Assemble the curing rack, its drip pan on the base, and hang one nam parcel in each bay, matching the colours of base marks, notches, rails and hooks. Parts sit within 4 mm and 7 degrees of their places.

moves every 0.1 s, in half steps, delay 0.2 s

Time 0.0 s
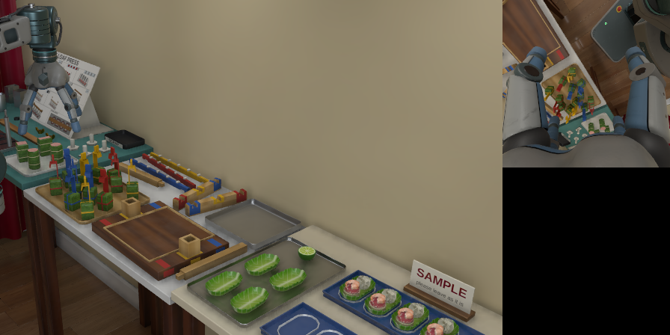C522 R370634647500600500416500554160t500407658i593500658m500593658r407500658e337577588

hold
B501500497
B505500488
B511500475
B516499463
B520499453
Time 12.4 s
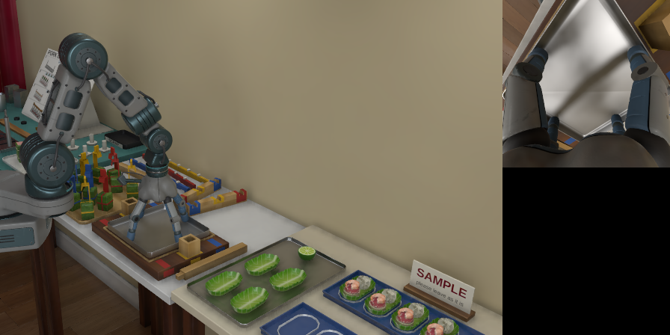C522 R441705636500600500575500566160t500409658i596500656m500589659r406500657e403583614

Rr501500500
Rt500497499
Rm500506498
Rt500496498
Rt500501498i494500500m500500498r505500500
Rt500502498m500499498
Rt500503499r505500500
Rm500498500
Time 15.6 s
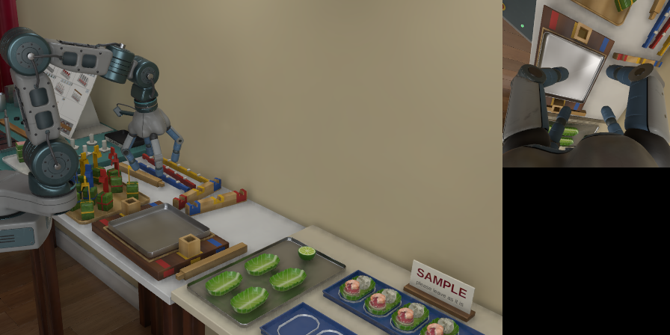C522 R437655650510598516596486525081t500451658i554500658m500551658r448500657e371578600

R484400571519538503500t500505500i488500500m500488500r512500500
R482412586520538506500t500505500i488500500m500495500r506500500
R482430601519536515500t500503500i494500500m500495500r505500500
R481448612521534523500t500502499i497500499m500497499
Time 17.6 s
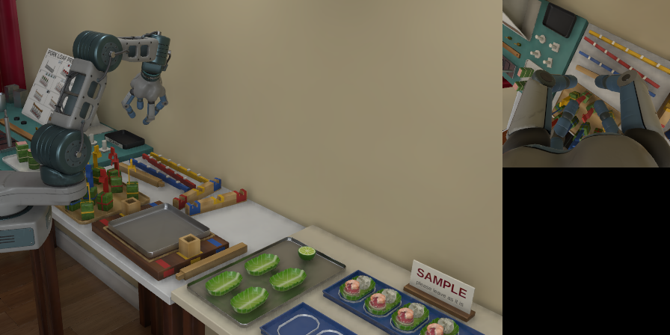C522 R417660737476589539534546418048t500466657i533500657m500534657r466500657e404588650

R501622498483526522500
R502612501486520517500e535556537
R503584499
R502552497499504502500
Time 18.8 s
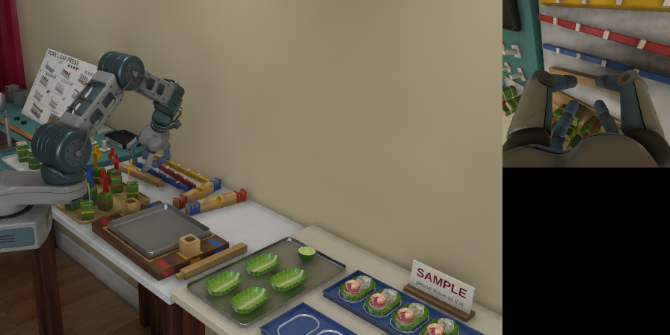C522 R417699737465588531511537408048t500466657i533500657m500534657r466500657e415604664

R501476498529436471500
R498476499528434468500
R500476500528434468500
R500476500528434468500
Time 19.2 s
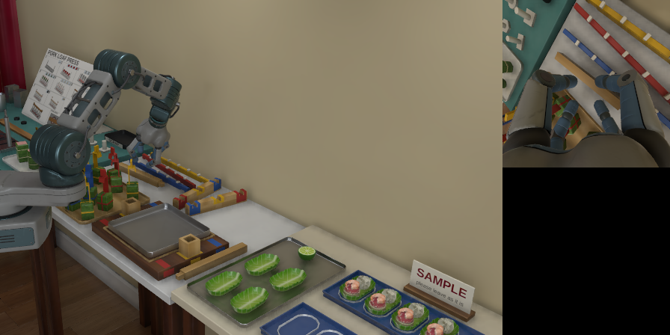C522 R417694737468588535562547437048t500466657i533500657m500534657r466500657e413601659

R500478500526436467500e491500477
R500478500525436466500
R499478497525438466500
R498482499525442466500
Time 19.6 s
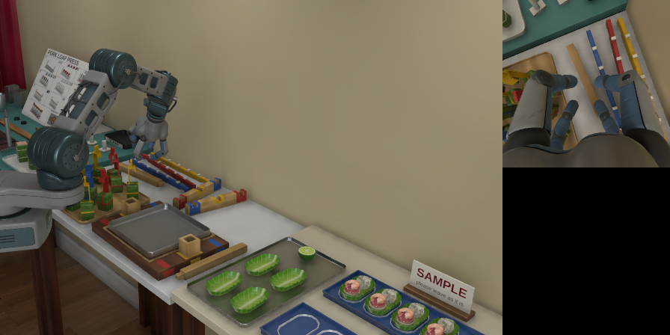C522 R417689737472588539592537484048t500466657i533500657m500534657r466500657e411600655

R498496499523442469500
R499510497519442472500
R500520500516438472500
R500522500513434473500
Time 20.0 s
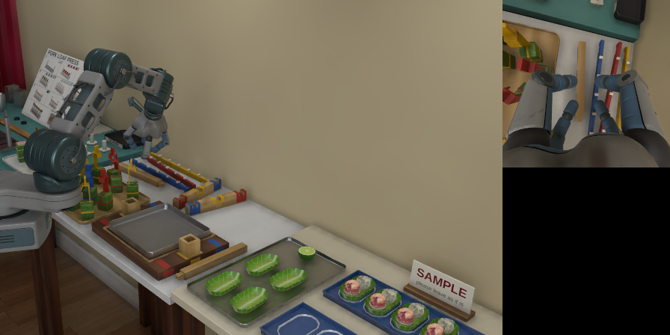C522 R417688736474587542594514530048t500466657i533500657m500534657r466500657e410600652

R502524501514434475500
R502524501514432475500
R500524500515432477500e514532512
R500522500515432477500e512532510
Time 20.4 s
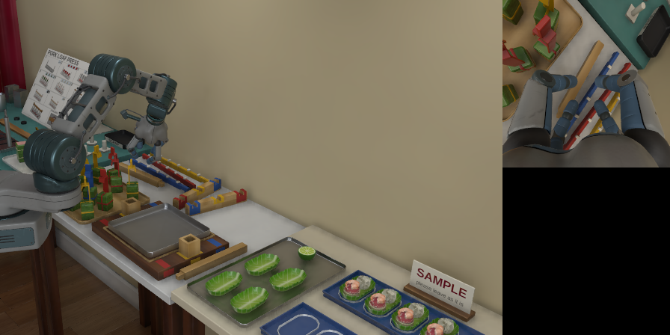C522 R417693737470588538569492572048t500466657i533500657m500534657r466500657e412604654

R500522500517432478500e512532510
R502524501516432479500
R500522500517440482500
R500516500514452485500
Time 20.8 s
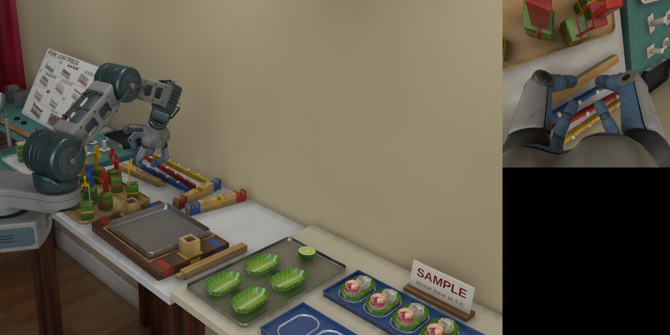C522 R417698736466588533523474594048t500466657i533500657m500534657r466500657e415611657

R500508500508472491500
R500502500502490497500
hold
hold
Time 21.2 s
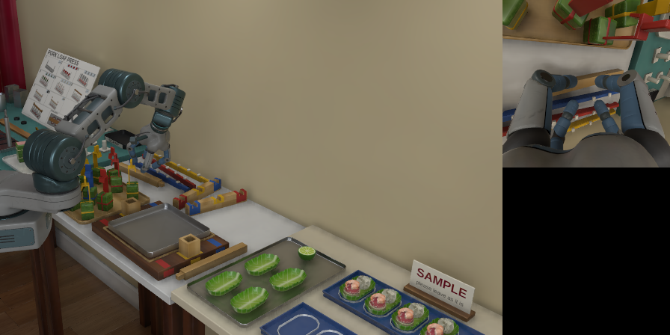C522 R417700737465588531499466594048t500466657i533500657m500534657r466500657e416614658

R500524500
R499548502
R499552502
R499542502t500506500i494500500m500494500r506500500
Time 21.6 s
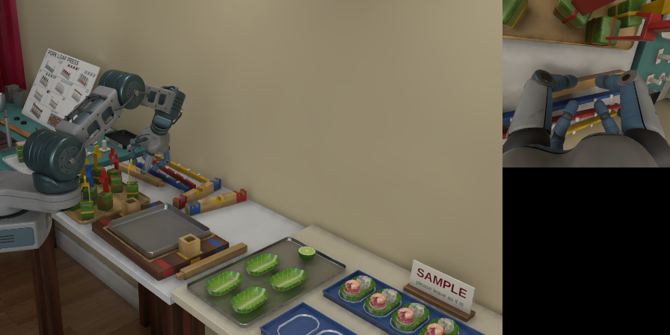C522 R417705737465588531499467594048t500466657i533500657m500534657r466500657e416616659

R500526500500500500500t500512500i488500500m500488500r512500500
Rt500512500i488500500r512500500
Rt500512500i488500500m500488500r498500500
Rt500502499i499500499m500499499r502500499
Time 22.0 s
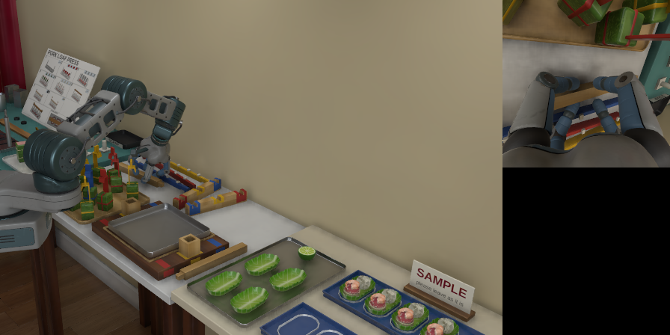C522 R417711737465588531499467594032t500474658i525500658m500525657r473500658e417619661

Rt500503497i499500498m500499498r506500497
Rr509500497
Rr507500498
R500492500i499500499
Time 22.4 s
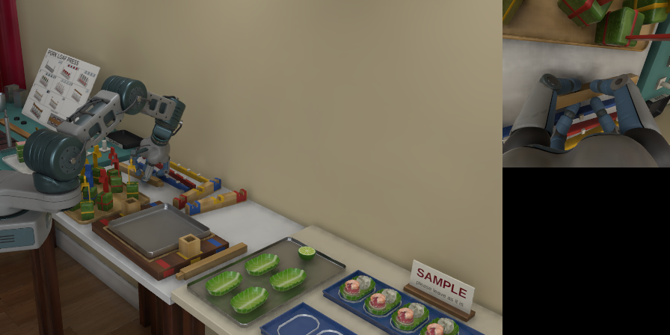C522 R417711737465588531499467594028t500475657i522500656m500523656r473500658e417619661

R500482500
R500470500
R497460501
R493436507
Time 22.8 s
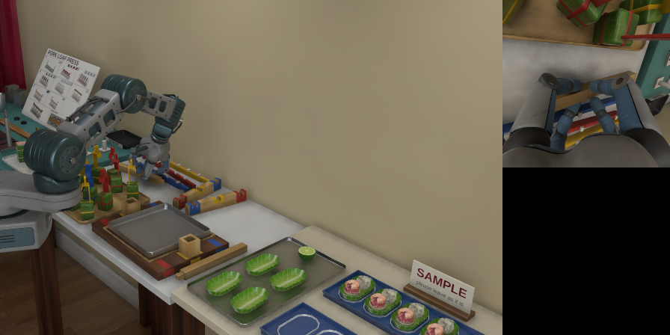C522 R417707737465588531499467594028t500475657i521500656m500522656r473500658e416617660

R486412515e488464497
R475402524e483462503
R462406532e480462516
R448420547494498494500e468468534
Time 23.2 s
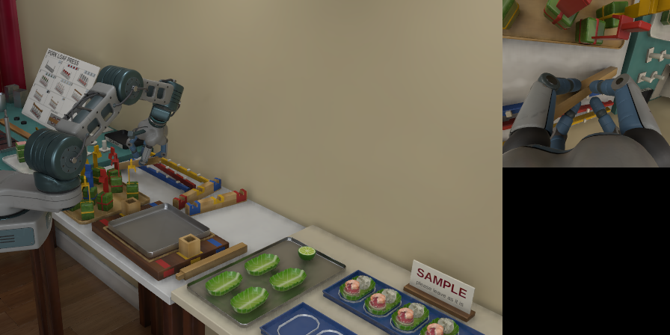C522 R414693739465588531499467594028t500475657i521500655m500522656r473500658e415612659

R438436558489498488500
R437456559482500481500
R443476554478500476500
R448492550476500475500
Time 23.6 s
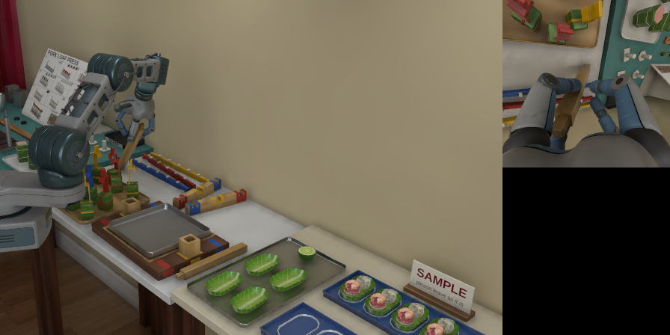C522 R402677750472593524496474597028t500475657i521500655m500522656r473500658e405604668

R452504545475500472500
R458522539477500473500
R463538531481500478500
R478544519485500486500e460548539
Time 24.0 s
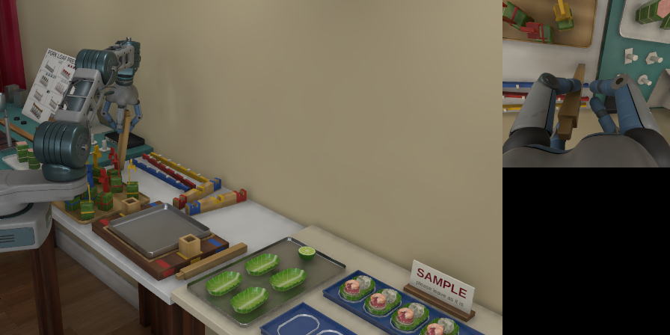C522 R393676758489599510493490599028t500475657i521500655m500522656r473500658e395605680

R489542510493500493500t500502500m500499500r506501497e479538522
R496528502498500496500e489524510
hold
hold
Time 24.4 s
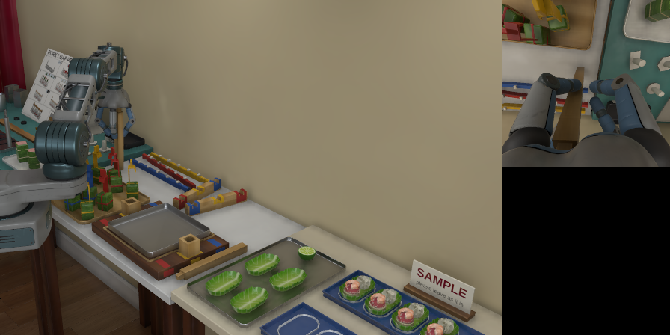C522 R388683761498600501492499600028t500475657i521500655m500522656r473500657e386615689

hold
R504490498t500505497i496500498m500496498r510501496
R506468494t500507497i493500497m500493497r513501495
R514444475501500498500t500508497i493500497m500493497r514501495
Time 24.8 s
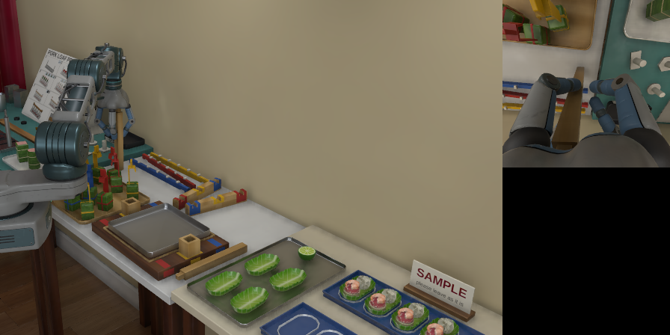C522 R388682761499600501492499600027t500475658i521500655m500521655r473500657e386614688

R523430450504502498500r513501495
R532426430504502498500r513501495
R535428420505502496500
R535432418506502494500
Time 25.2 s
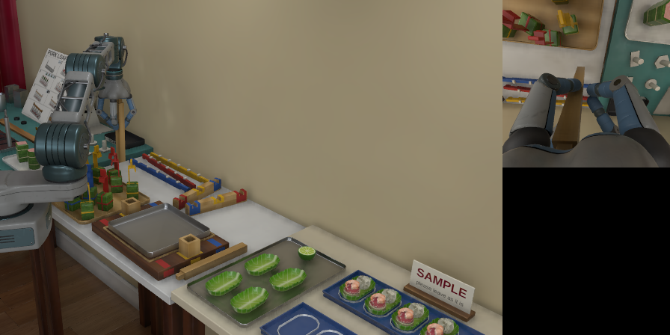C522 R393669752500600504493496600020t500475657i514500652m500515653r474500657e387606678

R536436416504502493500
R538440413503502495500r513501495
R539446411503502495500r513501495
R541454405503502495500r513501494
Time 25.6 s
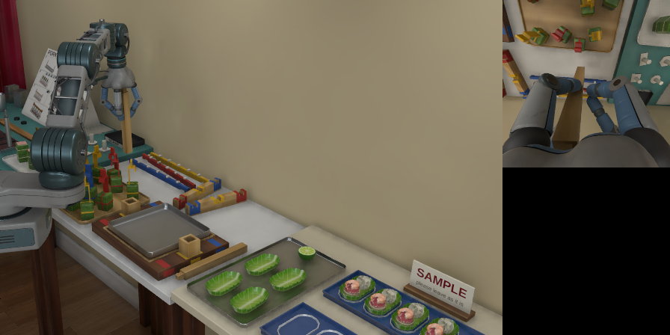C522 R401655735504600508495492600020t500475657i514500652m500514653r474500657e388594659

R542460403503502495500r513501494
R544468404501502496500r513501494
R543474401498502496500r513501495
R544482400496502495500r513501495
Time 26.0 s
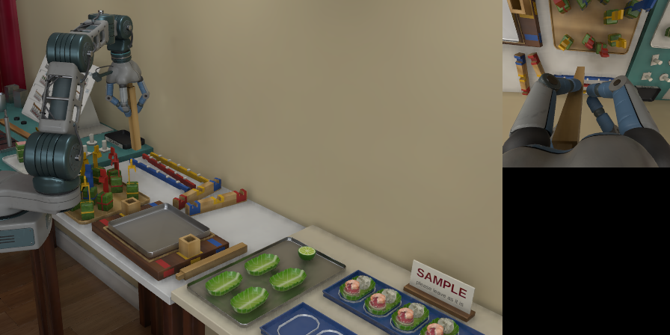C522 R411646715508599511496489599020t500475657i514500652m500514653r475500657e388586638

R545488398496504495500r513501495
R545494398495504497500r513501494
R545498398495502497500r513501494
R544502400496502495500
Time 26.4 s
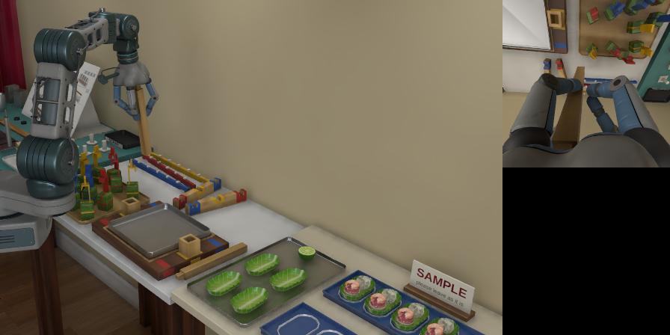C522 R420643696511599510497490600020t500475657i514500652m500514653r475500657e387582626

R544504400496502495500r513501494
R545504398495502497500r513501494
R547506399495502497500r512501494
R545510398497504498500r512501495
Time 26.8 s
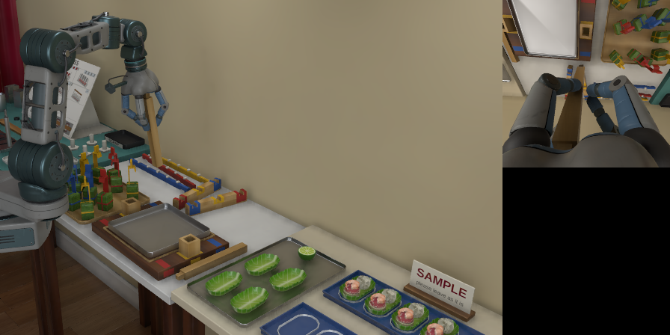C522 R432644672514599507498493600020t500475657i514500652m500514653r475500657e383579608

R544512400496504502500r513501495
R544516400496502507500r513501495
R546520401496502509500
R546522401496502509500e511508479
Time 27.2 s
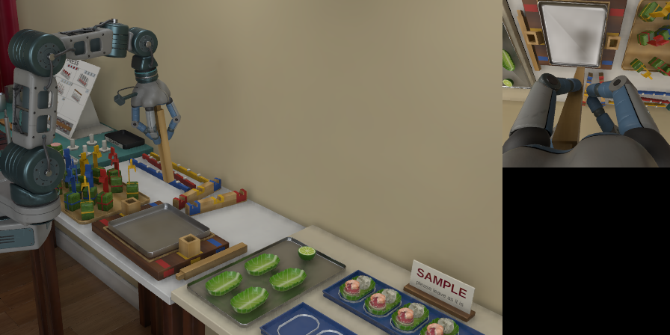C522 R442647651513599504500496600020t500475657i514500652m500514653r474500657e381578599

R546522401496502509500e520514480
R544526400498502511500
R545528403498502511500
R543534409497502508500
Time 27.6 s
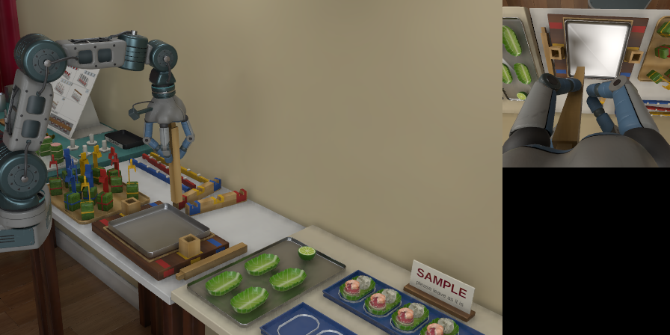C522 R451651632506600502502498600020t500475657i514500652m500514653r475500657e384580596

R539538418497502505500
R525542444
R512540474
R503524492
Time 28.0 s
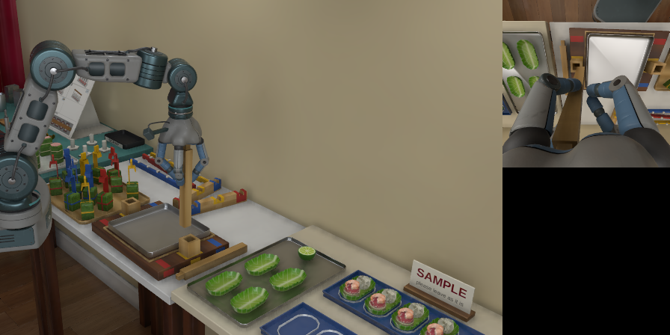C522 R460659614500600500503500600020t500475657i514500652m500514653r474500657e391583593

hold
hold
hold
hold
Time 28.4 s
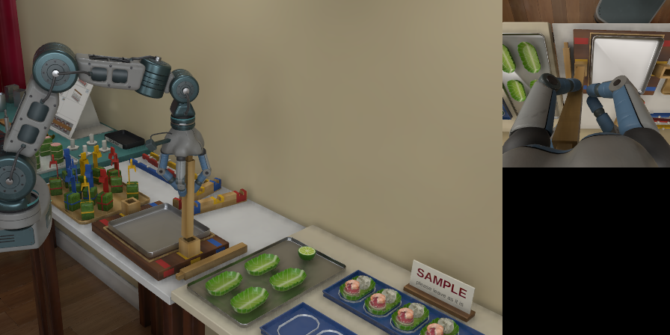C522 R461663612500600500503500600020t500475657i514500652m500514653r475500657e393584592

R502502501501502498500
R503506499502502497500
R503512499
R500516500
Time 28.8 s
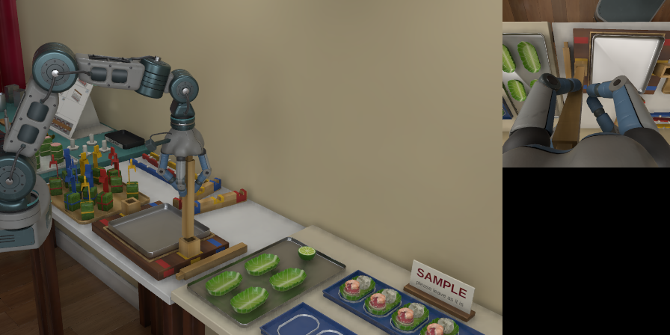C522 R462664612502600501504499600020t500475657i514500652m500514653r475500657e393584592

R500520500
R500520500
R500514500
R500504500
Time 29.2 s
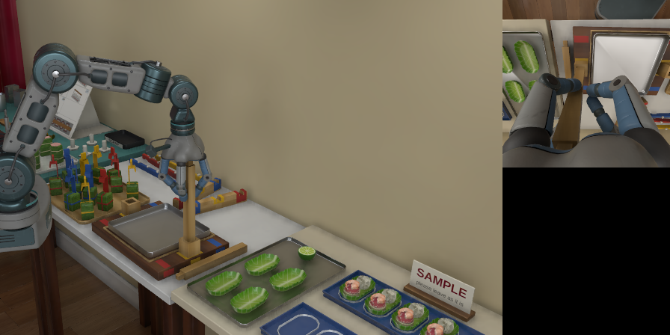C522 R462668612502600501504499600020t500475657i514500652m500514653r474500657e393584592

hold
hold
R500516500
R500534500t500506498r510501496
R500540500t500502499r503500499
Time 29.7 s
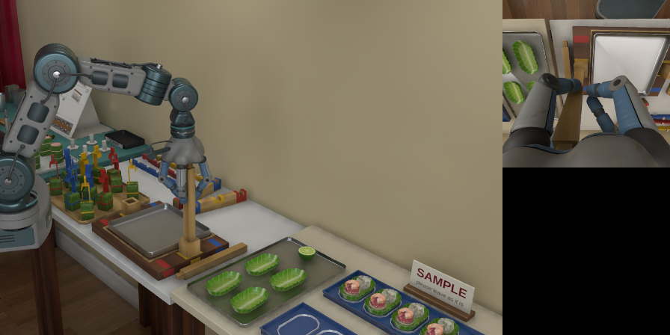C522 R462669612502600501504499600020t500475657i514500652m500514653r474500657e394585592

R500534500t500499500i501500500m500501500r499500500
R498520499t500497500i503500500m500503500r497500500
Rt500495500i506500501m500506501r495500500
R500504500t500491500i514500503m500514503r491500500
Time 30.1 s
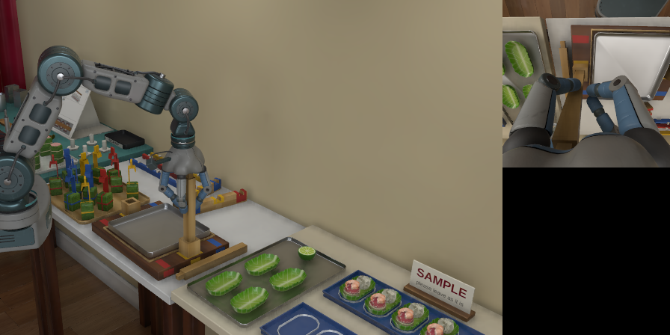C522 R462676612502600501504499600021t500474658i514500652m500515653r473500658e396586592

Ri515500504m500514504
R500500500t500496500i513500504m500513504r497500500
R500480500
R500452500i505500501m500505501
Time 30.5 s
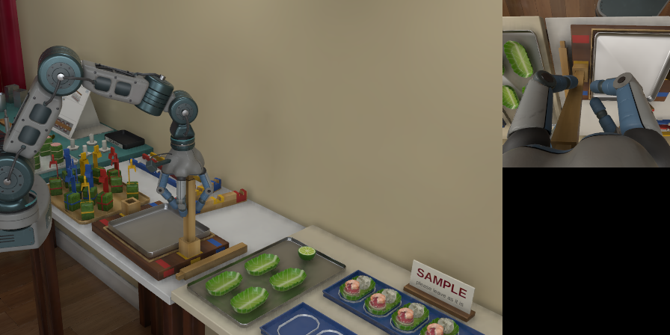C522 R462676612502600501504499600042t500465658i527500655m500527656r465500658e396586592

R500414500t500501500
R500384500501500498500
R500368500501500496500
R501368498501500491500t500506500i496500501m500496501r506500500
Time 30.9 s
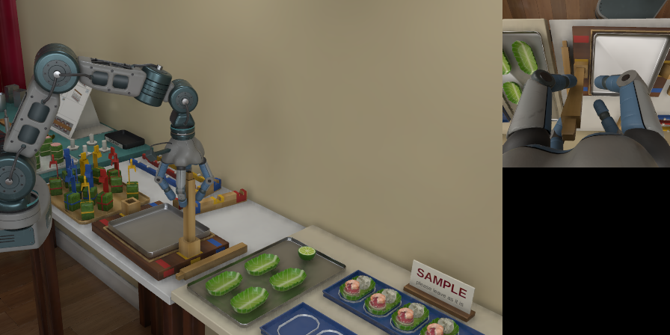C522 R462663612502600501504499600048t500466658i533500657m500533657r466500658e392583592

R509384482502500487500m500496501
R522412462503500485500m500496500e489500483
R537460443502500487500t500503499i496500499m500495499r505500499e507510478
R543512435t500500499i499500500m500498500r501500500
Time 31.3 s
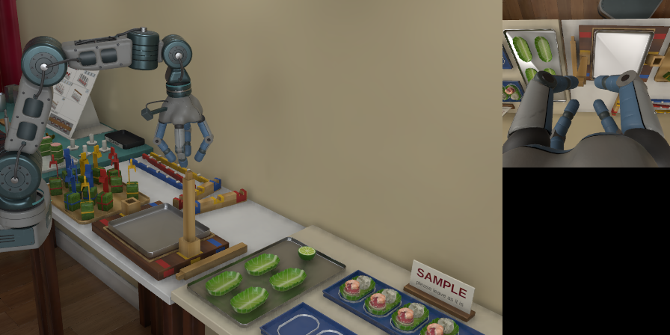C522 R463637610510599503504497600040t500471658i530500658m500531658r470500658e387580590

R538568446502500501500t500499500m500499500
R529608464504500508500r499500500
R516628479506500513500
R508634488505500518500
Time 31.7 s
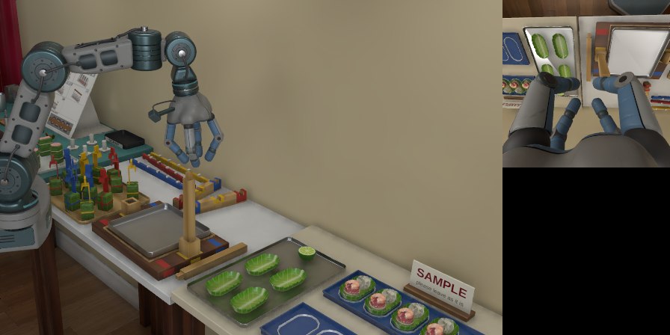C522 R472644598513599504503496600037t500471657i529500658m500528658r472500658e393584586

R503636495506500520500
R503636499507500519500
R503634499506500516500e560554492
R500626500506498513500
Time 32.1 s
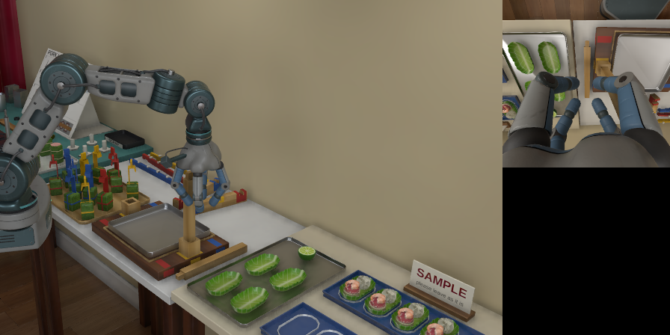C522 R473672596499600508504492600038t500471658i529500658m500528658r472500657e406592585

R500598500
R500566500499500502500
R500530500
R500508500
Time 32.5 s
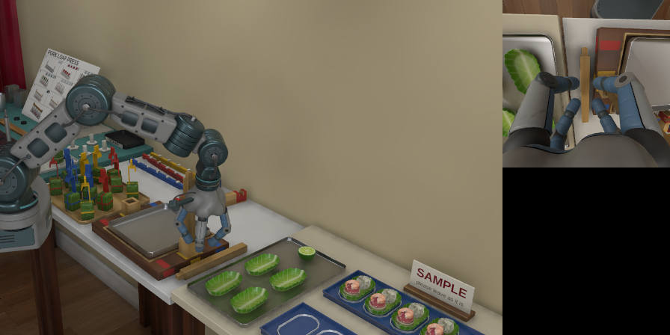C522 R473696596490599511504490599038t500471658i529500658m500528658r472500657e415601584

R500500500
hold
R500502500
R500522500
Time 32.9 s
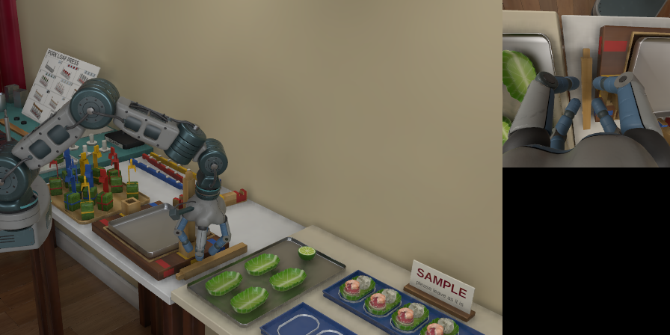C522 R473699596490599510504490599038t500471658i529500658m500528658r472500657e416602584

R500542500
R500550500
R500546500
R501528498
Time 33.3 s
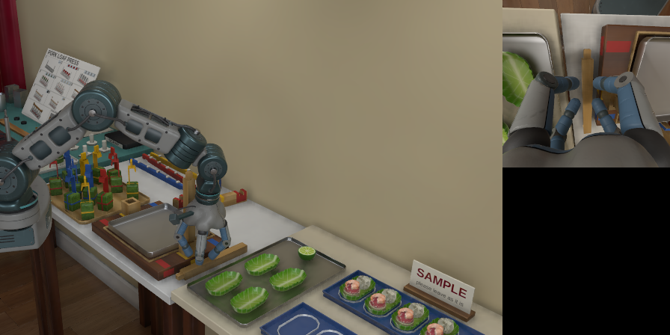C522 R473705596490599510504490599038t500471658i529500658m500528658r472500657e418605585

R505510496
R505510492
R509510489m500501501
Ri498500499
